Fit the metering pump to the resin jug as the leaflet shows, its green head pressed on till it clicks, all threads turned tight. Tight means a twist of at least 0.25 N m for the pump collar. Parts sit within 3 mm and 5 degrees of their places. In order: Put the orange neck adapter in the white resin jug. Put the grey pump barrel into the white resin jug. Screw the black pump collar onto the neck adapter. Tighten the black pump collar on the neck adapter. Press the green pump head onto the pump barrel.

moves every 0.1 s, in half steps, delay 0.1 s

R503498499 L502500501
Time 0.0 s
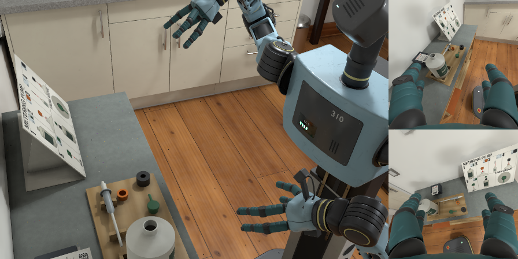C541 R499644512430562463476529593112t519434631i519566631m481566631r481434631e566665578 L549680396438554557572512568112t519566631i519434631m481434631r481566631e634708359

B500503496
B501510485
B502520471
B502530457
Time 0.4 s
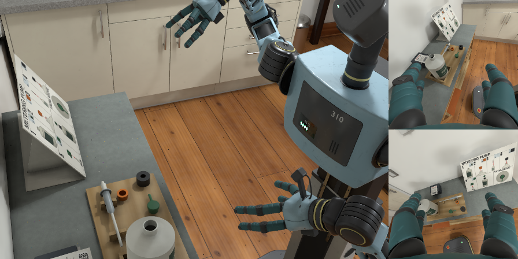C541 R502645514429562466481530594112t519434631i519566631m481566631r481434631e572664576 L548680396441554559575512565112t519566631i519434631m481434631r481566631e631708355

R508496491 L508500491 B503538446
B505545437
B506549430
B506551426
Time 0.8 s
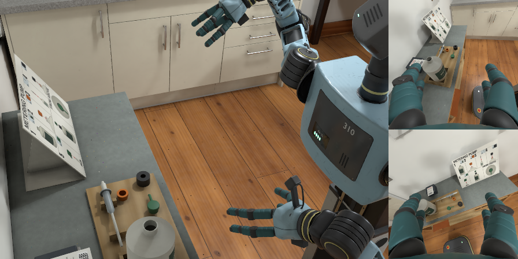C541 R521644516424562480498529596112t519434631i519566631m481566631r481434631e600664565 L544680392452554569586512550112t519566631i519434631m481434631r481566631e618708337

B506551426
B506549429
B505545436
B504539445
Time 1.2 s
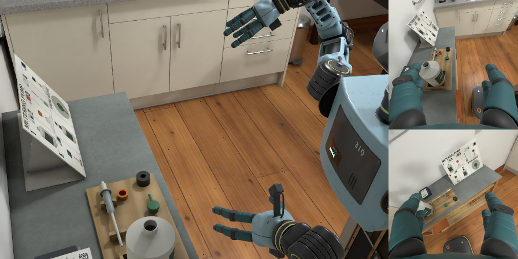C541 R542644515421562496518529594112t519434631i519566631m481566631r481434631e630665547 L538680389468554578594511531112t519566631i519434631m481434631r481566631e598708321

B503531455
B502522468
B501511483
hold
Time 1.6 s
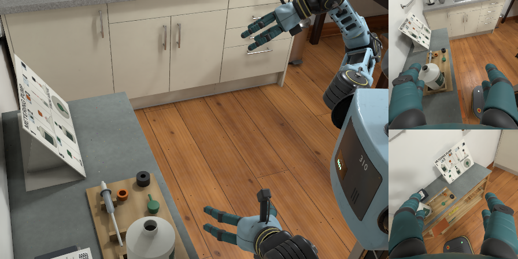C541 R551644513421562504528529592112t519434631i519566631m481566631r481434631e642665536 L535680388476554581597511521112t519566631i519434631m481434631r481566631e588708314

hold
hold
hold
hold
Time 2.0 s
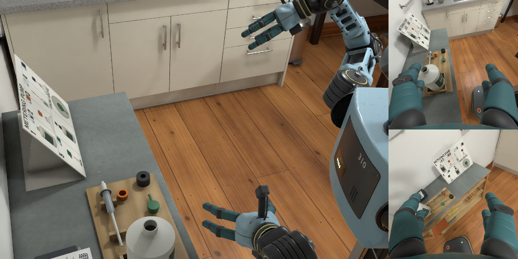C541 R551644515421562504528529592112t519434631i519566631m481566631r481434631e642664537 L535680389476554581597511521112t519566631i519434631m481434631r481566631e588708315

hold
R503506499e500508500 L503508499e500508500
R502522501e500522500 L502522501e500522500
R502540501e503540499 L502540501e502540501
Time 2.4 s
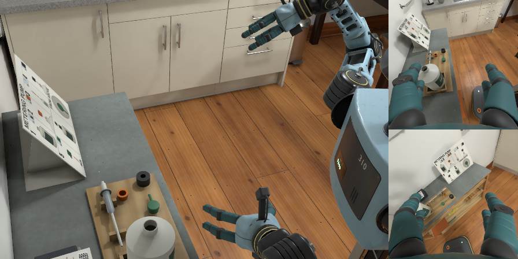C541 R551646514421562504528529592112t519434631i519566631m481566631r481434631e642666536 L535682389476554581597511521112t519566631i519434631m481434631r481566631e588709315

R503556499e506552496 L503554499e506552501
R503562497e509558495 L501562498e509556500
R503558497e506556496 L503558499e506556501
R503552499e503552499 L503554499e503552499
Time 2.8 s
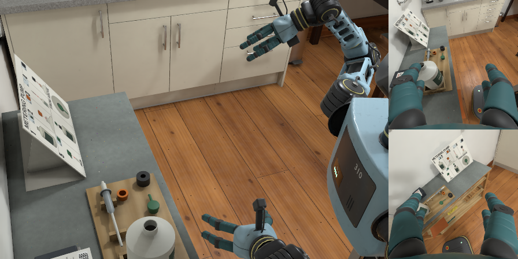C541 R551656514421562504528529592112t519434631i519566631m481566631r481434631e643675536 L535691389476554581597511521112t519566631i519434631m481434631r481566631e589718315

R503548499e499550502 L503550499e498552499
R502552501e499554502 L501552498e498554499
R503554499e497554501 L501554498e498554499
R501554498e499556502 L501554498e500556500
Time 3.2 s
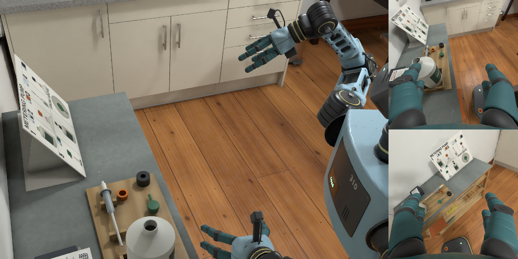C541 R551664514421562504528529592112t519434631i519566631m481566631r481434631e643684536 L535700389476554581597511521112t519566631i519434631m481434631r481566631e589727315

R503546499e494552504 L503548499e496552500
R503534499e489542506 L503534499e489542500
Re494524504
hold
